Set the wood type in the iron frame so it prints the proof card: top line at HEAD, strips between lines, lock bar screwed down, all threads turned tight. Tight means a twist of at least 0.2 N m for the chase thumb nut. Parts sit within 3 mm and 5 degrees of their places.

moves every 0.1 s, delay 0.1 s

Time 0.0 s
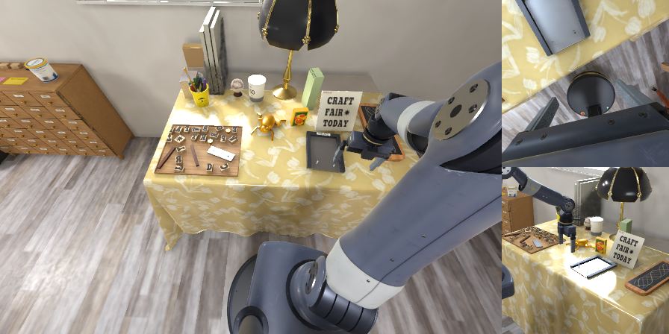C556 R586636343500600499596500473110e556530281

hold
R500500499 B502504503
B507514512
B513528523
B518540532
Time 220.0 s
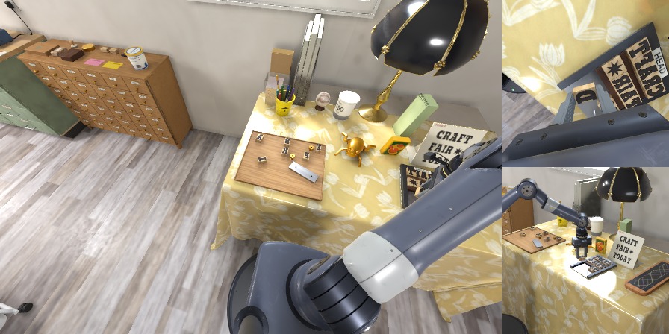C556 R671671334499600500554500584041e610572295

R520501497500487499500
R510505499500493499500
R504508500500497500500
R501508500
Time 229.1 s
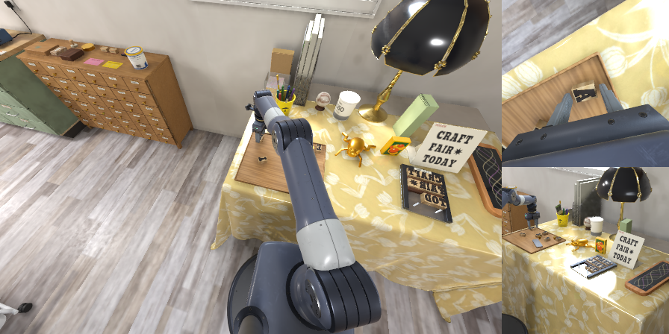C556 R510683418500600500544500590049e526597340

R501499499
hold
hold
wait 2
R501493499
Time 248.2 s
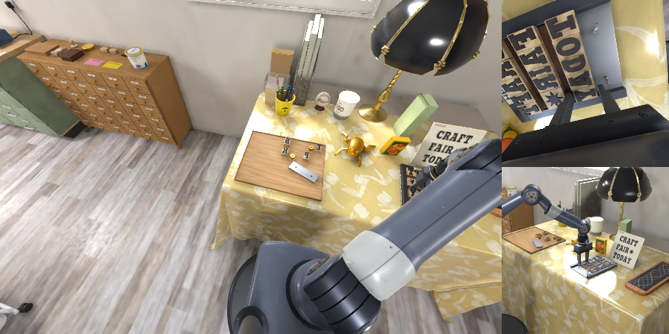C556 R667682339500600500462500407051e610575299

R499493499
R499489500
R497484500
R492483501500500500510
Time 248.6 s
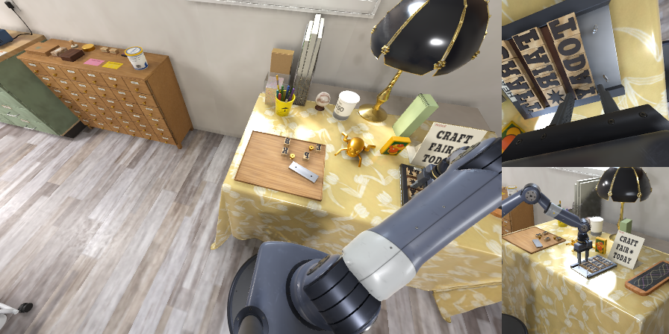C556 R667680339500600500462500407046e609574298

R480488505501501500500
R466496509500503500500
R451498512500504500500
R441499515500504501500
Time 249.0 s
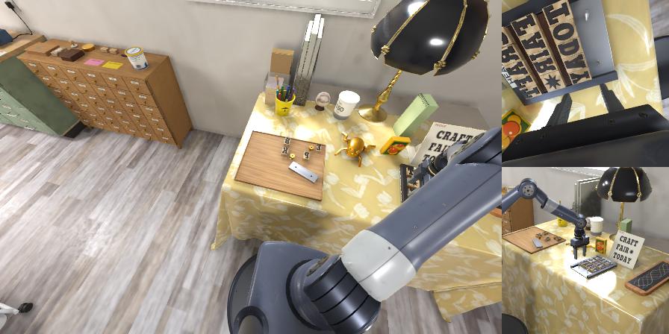C556 R655675342500600500460500409056e601564300

R435499516500505501500
R435499516500505500500
R434499517500505500500
R434499517500505501500
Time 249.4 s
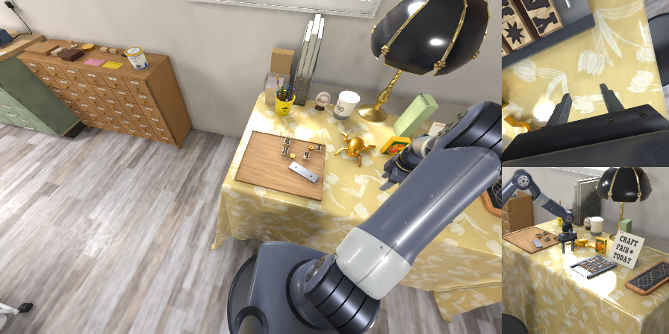C556 R631675348500600500454500411056e590557303

R434499517501505501500
R434499517501505500500
R434499517500505501500
R437499516500504501500
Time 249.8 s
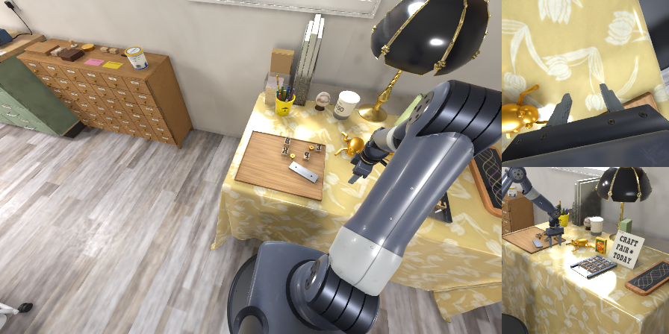C556 R599675356501600500446501416056e572550309

R437500516500504501500
R440500515500505501500
R447499513500504501500
R455499511500503501500
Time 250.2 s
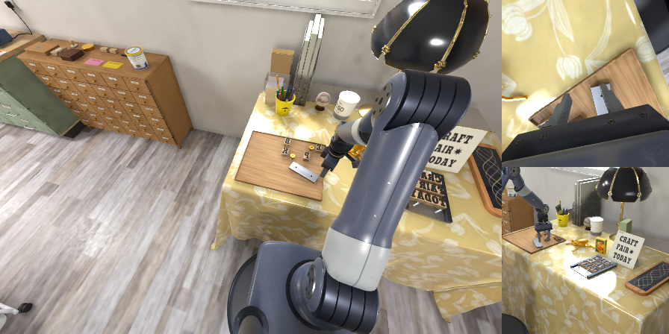C556 R575675362500600500441500419056e561549313

R467499508501503500500
R479500505
R489502502
R496505501500500501500
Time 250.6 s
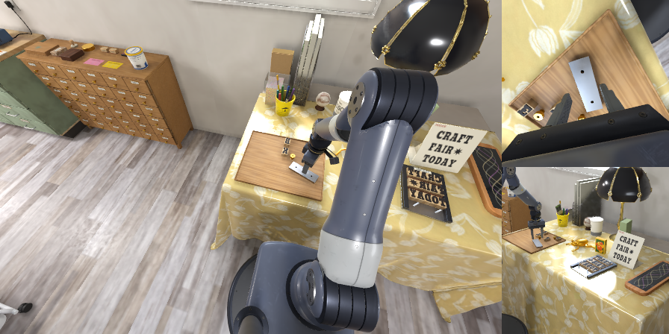C556 R560675366501600500438501421056e552549315

R499505500
R500504499
R500502499
hold
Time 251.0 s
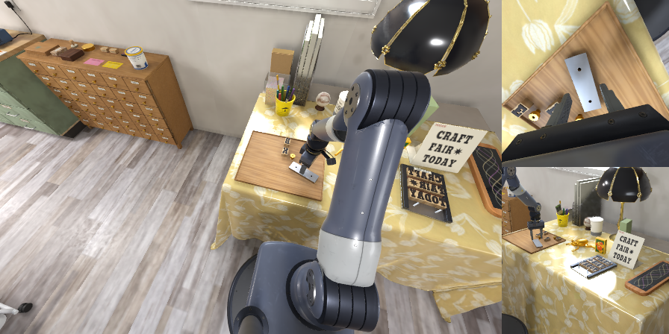C556 R559677366500600500438500421056e552551316

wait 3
R501499499
hold
R501500499
R501500499
hold
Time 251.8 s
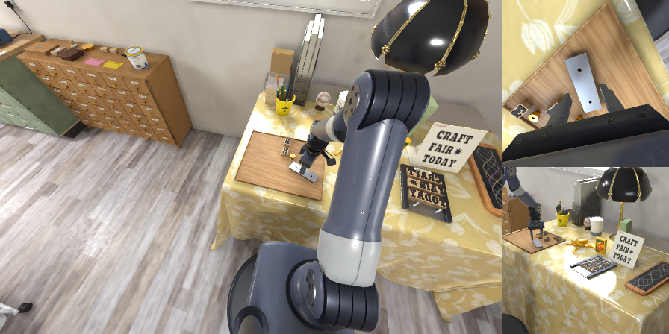C556 R559677366500600500438500421056e552551316

hold
R500501499
R500503499
R500508499
R500512500
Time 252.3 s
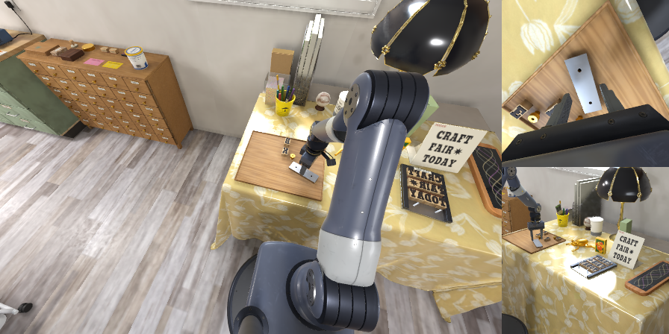C556 R559679366500600500438500421056e552552317

R500514500
R500514499
R500510499
R501505499
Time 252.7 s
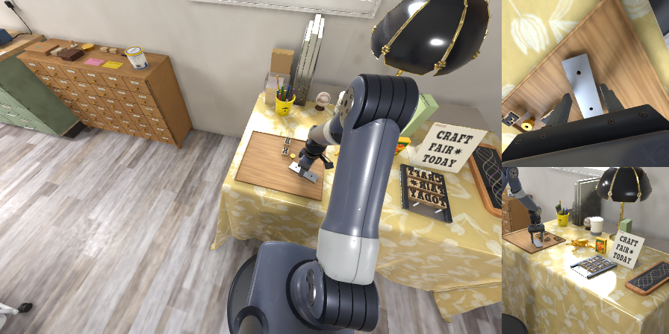C556 R559684367500600500438500421056e552555320

hold
hold
R500499499500500500476
hold
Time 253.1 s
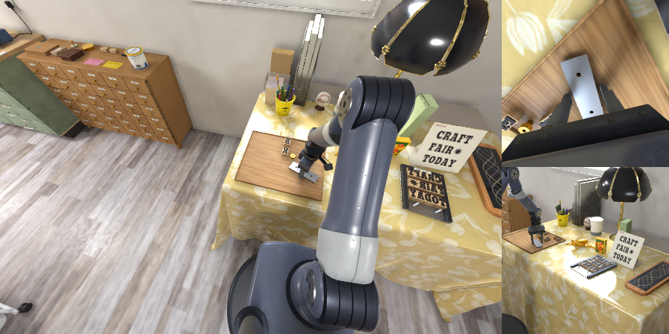C556 R559686367500600500438500421056e553556321

hold
hold
hold
hold
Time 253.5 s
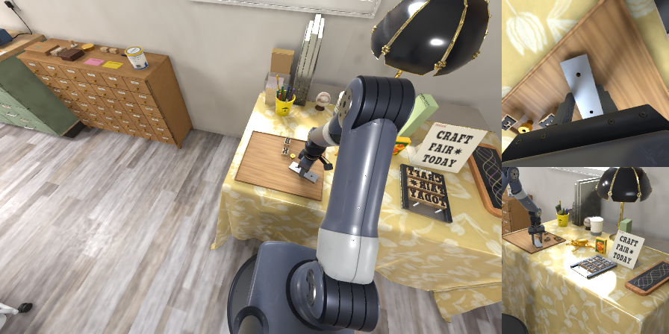C556 R559686367500600500438500421043e553556321

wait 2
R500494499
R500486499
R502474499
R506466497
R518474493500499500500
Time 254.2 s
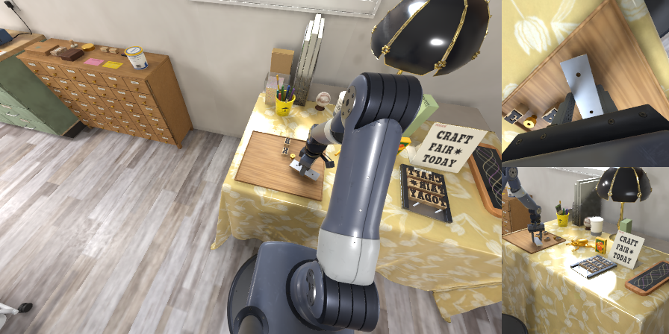C556 R559680366500600500438500421043e552552317

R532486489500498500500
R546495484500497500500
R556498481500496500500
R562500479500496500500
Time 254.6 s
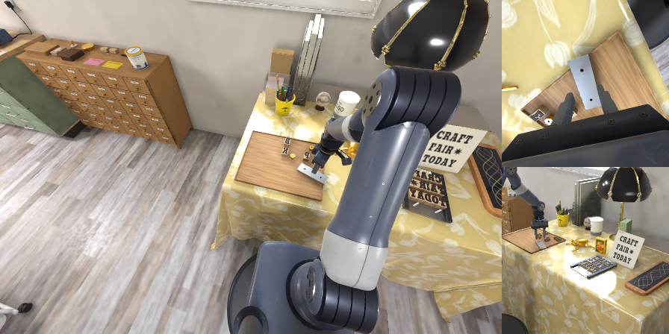C556 R572672362500600500440500420042e559548311

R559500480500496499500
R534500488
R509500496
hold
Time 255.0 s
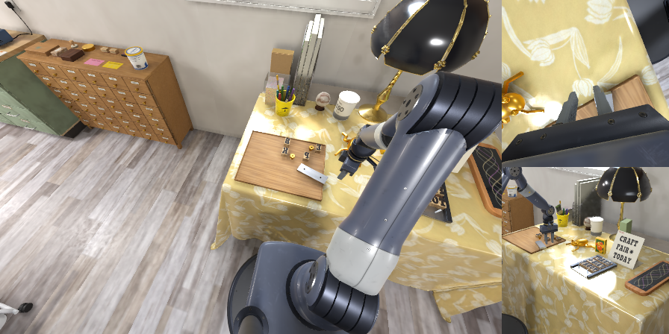C556 R594672355499600501445500417032e570548307

R499499499500500500524
R496500501
R490502503500501500500
R479504507499502499500
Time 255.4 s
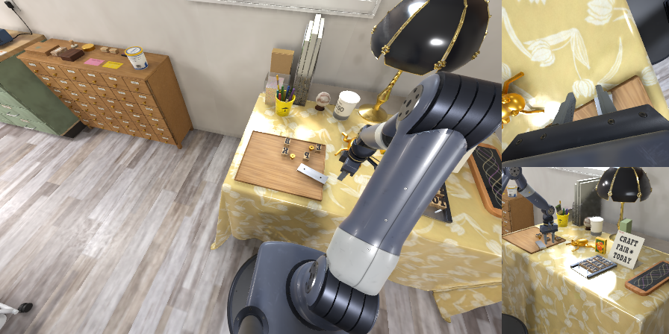C556 R593673356500600501444500417050e569548308

R470506509499503498500
R465507511499503498500
R465507510498503499500
R474505508499503499500
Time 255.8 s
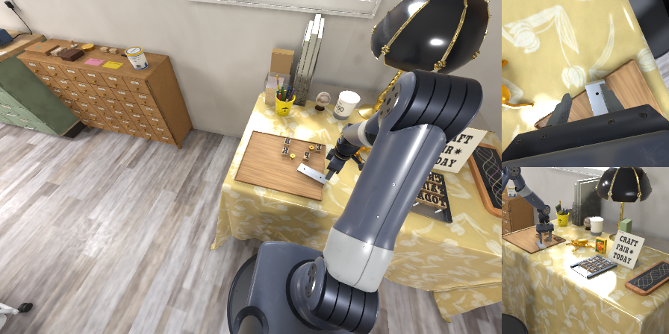C556 R580676360502600498441500419056e562550313

R485503504
R493501501
R497500500
hold
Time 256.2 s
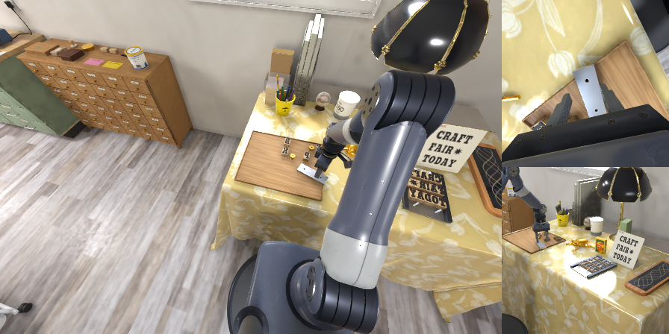C556 R574677362503600498439500420056e559551314

hold
R501499499
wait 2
R497500500
R494501502499500499500
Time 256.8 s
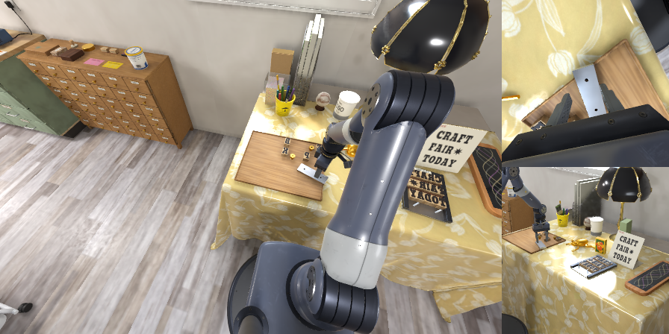C556 R573677362503600498439500420056e559551314

R490504503
R488508504500500499500
R490511503500500499500
R494513501
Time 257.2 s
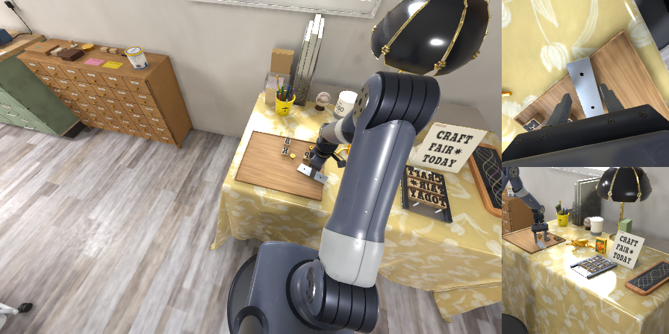C556 R569680364505600497439500421056e556553317

R497513500
R499510500
R500506499
hold
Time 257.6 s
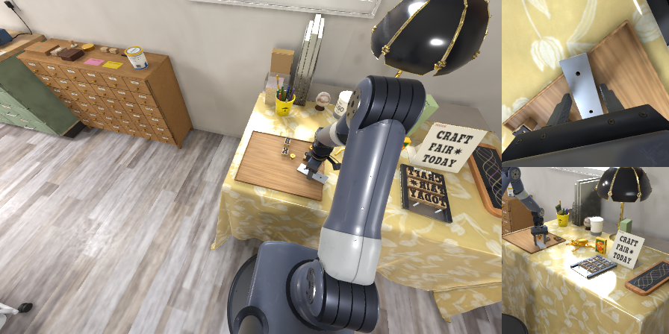C556 R568685364505600496439500420056e556556320

hold
R500500499500500500476
hold
hold
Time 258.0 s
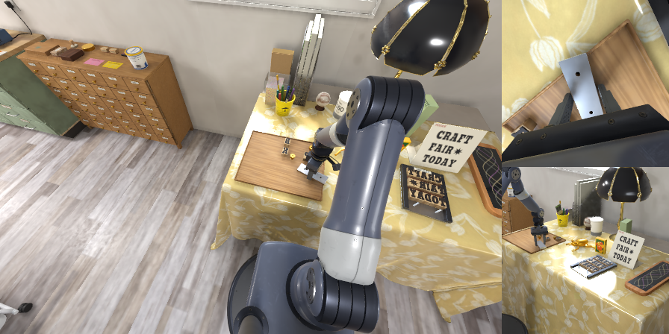C556 R568685364505600496439500420045e556556320

hold
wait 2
R501493499
R501485499
R502475499
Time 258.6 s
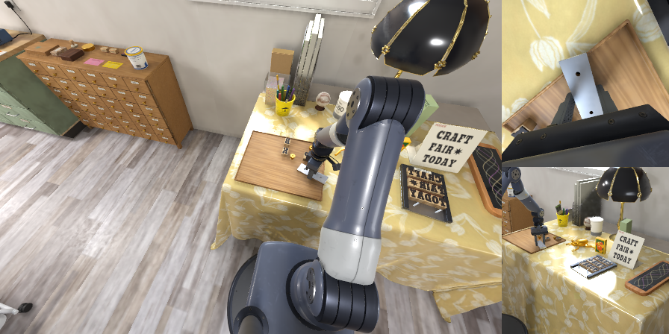C556 R568684364505600496439500420043e556556320

R507469497
R520476493500499500500
R534489488500498500500
R549496483500496501500
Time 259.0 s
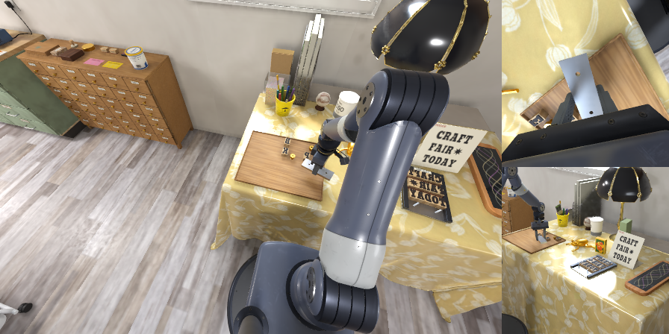C556 R574674362505600497440500420043e560549312

R559498480501496501500
R564499478501496500500
R565499477500495500500
R566499477500495500500
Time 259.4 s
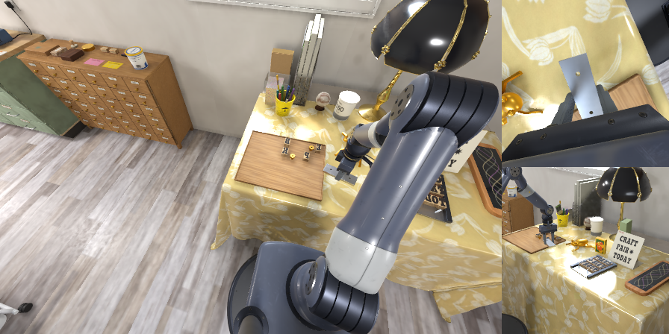C556 R595673355504600498445500417043e570549308

R565499477500496500500
R565499478500496500500
R566499478501495501500
R565499478501495501500
